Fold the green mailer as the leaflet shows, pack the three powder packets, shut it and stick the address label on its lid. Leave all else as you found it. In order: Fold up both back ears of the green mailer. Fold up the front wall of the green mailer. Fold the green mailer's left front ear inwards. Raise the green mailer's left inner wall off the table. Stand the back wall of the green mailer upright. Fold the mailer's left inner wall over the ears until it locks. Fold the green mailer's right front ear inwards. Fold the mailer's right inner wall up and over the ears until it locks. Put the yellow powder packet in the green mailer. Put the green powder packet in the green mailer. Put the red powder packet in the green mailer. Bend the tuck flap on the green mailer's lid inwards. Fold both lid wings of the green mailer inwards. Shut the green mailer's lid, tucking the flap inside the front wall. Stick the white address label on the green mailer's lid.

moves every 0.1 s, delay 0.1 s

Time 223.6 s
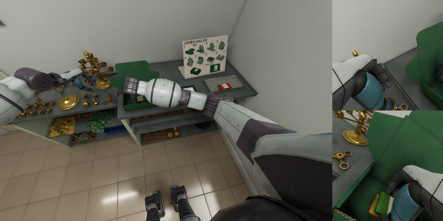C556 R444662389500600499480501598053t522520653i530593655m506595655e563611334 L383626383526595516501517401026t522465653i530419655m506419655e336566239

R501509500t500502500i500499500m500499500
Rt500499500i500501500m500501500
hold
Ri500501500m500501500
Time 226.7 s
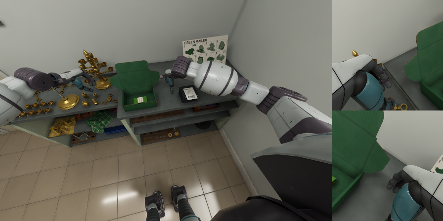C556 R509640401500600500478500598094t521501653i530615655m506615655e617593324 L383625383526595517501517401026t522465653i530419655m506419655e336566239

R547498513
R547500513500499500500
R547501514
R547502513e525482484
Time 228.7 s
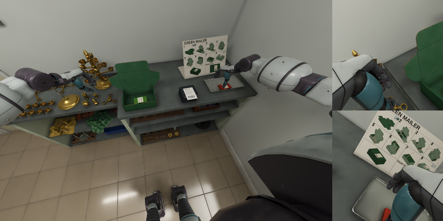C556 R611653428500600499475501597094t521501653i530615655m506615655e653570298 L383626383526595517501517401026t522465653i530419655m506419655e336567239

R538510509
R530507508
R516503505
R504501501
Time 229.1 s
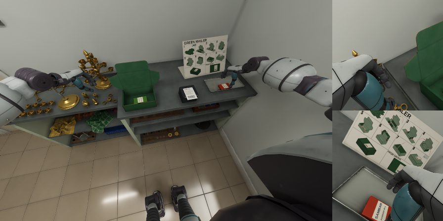C556 R626656431499600499475500597094t521501653i530615655m506615655e651572299 L383626383526595517501517401026t522465653i530419655m506419655e336567239

hold
hold
R497515506495498498500t500501500m500499500
R493528510491497497500
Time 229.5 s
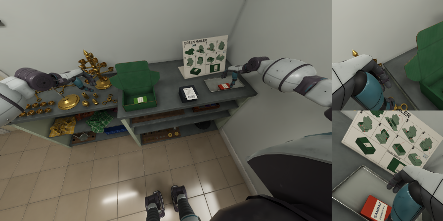C556 R626657432500600499475501597094t521501653i530615655m506615655e651572299 L383626383526595517501517401026t522465653i530419655m506419655e336567239

R492530509493498498500e479515522
R497521504497499499500t500502500i500498500m500499500
R500510501t500506500i500495500m500495500
R500503500t500509500i500492500m500492500
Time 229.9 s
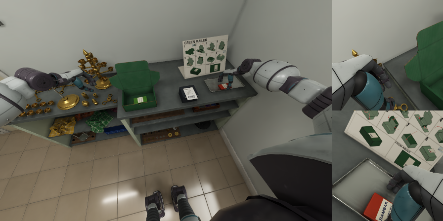C556 R624667434502600490472510596091t521502653i530614655m505613654e644578306 L383626383526595516501517401026t522465653i530419655m506419655e336566239

R500503501499500499500t500511500i500490500m500490500
R499502503t500511500i500489500m500489500
R498502504t500503500i500497500m500499500
R498502503498500500500t500510500i500493500m500498500
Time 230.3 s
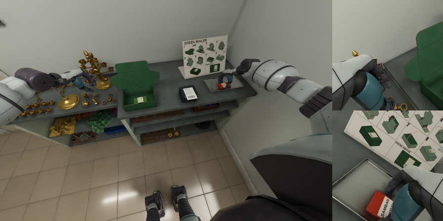C556 R624667435503599490472510596068t522515653i530603655m506602654e642579308 L383626383526595517501517401026t522465653i530419655m506419655e336567239

R499502503t501518498i500488499m500495499
R499502503t501518498m500493499
R499502503498500499500t501516498i500488499m500491499
R498502504t500491501i500502501m500500501
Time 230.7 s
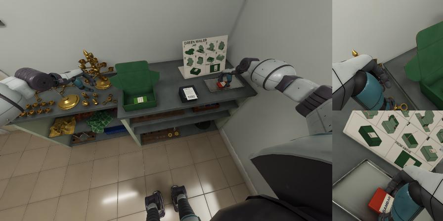C556 R624667437503599489472512595052t522525652i530597654m506598653e641579310 L383626383526595517501517401026t522465653i530419655m506419655e336567239

Rt500489501
R499501502i499503500m500502501
R500498500t500493500i499507500m500503500
R501493498502500500500t500497500i499510500m500504500
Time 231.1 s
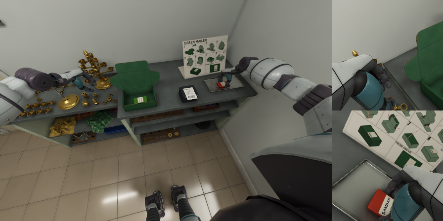C556 R623667438504599487472513595061t522515653i530596655m506598655e639580312 L383626383526595516501517401026t522465653i530419655m506419655e336567239

R504490496507500502500t500499500i500506500m500504500
R506490495512500504500i500501500
R504494496509500503500
hold
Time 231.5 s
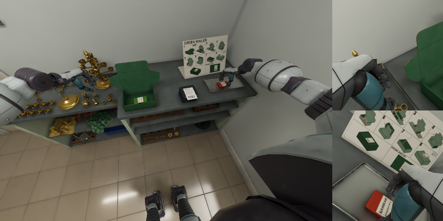C556 R625663436501600499472501596069t521513653i529604655m506602655e645578306 L383626383526595517501517401026t522465653i530419655m506419655e336566239

hold
hold
hold
hold
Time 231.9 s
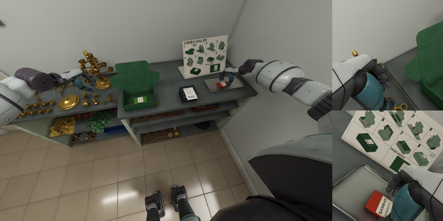C556 R625663436500600500472500596069t521513653i529603655m506602655e646577304 L383626383526595516501517401026t522465653i530419655m506419655e336566239

R501499499
R501499499
hold
hold
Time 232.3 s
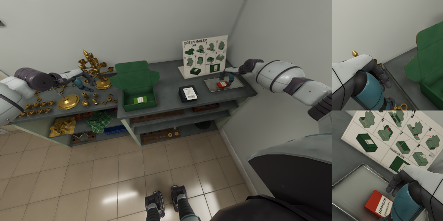C556 R625663436500600500472500596069t521513653i529603655m506602655e646577304 L383626383526595517501517401026t522465653i530419655m506419655e336566239

hold
hold
R501512499500503500500
R502522498500505500500t500502500i501499500m500498500
R501518499500504500500t500505500i501495500m500495500
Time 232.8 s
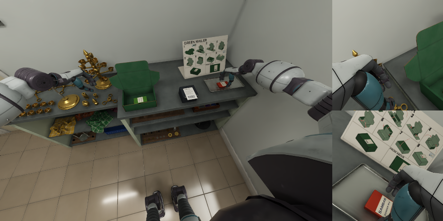C556 R625664436500600500474500597069t521513653i529603655m506602655e646578304 L383626383526595517501517401026t522465653i530419655m506419655e336567239

Rt500508500i500492500m500491500
Rt500510500i500490500m500495500
Rt500504500i500495500m500495500
Rt500498500i500495500m501500500
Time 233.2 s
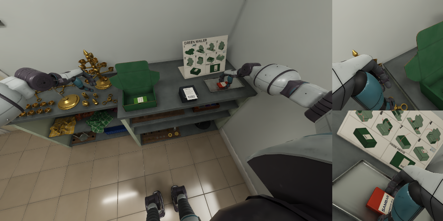C556 R625668436500600500477500597056t522520654i530597655m506596655e645579304 L383626383526595517501517401026t522465653i530419655m506419655e336567239

Rt500502499i500498499m500498499
Rt500506499i500496499m500498499
R500501499t500509499i500496499m500497499
R500495500i500495500
R500487500t500508499m500497500
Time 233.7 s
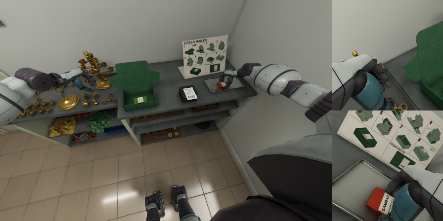C556 R625668436500600500477500597054t522521653i530595654m506595654e645579304 L383626383526595516501517401026t522465653i530419655m506419655e336567239

R500481501m500496500
R500480500
R500481500
R500483500
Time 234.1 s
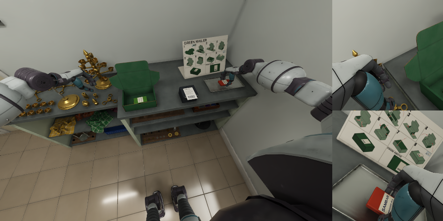C556 R625661436500600500477500597054t521521653i530595655m506595655e647576303 L383626383526595517501517401026t522465653i530419655m506419655e336566239

R500490500
hold
hold
hold
hold
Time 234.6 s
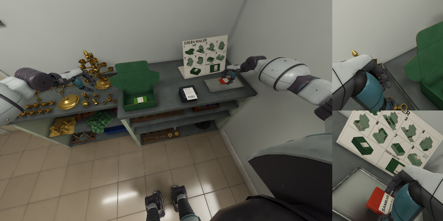C556 R625657436500600500477500597054t521521653i530595655m506595655e648574302 L383626383526595517501517401026t522465653i530419655m506419655e336567239

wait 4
R501489498e505491498
R501478494
R500468491
R496466488
